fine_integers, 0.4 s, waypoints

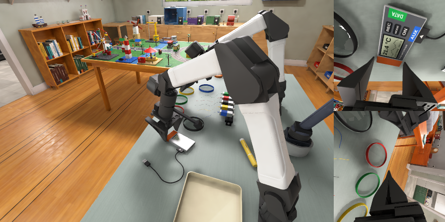R 478 -60 107, 46 62 -63, 36 52 78, 0. L 432 155 17, 21 -5 -98, 18 98 -1, 75. Camera 207 589 478, 40 -71 -58, -88 -47 -3
47801,-5977,10672,7936,24870,11756,0,43207,15538,1712,2662,29164,-401,7500

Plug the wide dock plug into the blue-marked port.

47763,-5913,10656,7926,24856,11763,0,43306,15539,1695,2730,29221,-369,4997
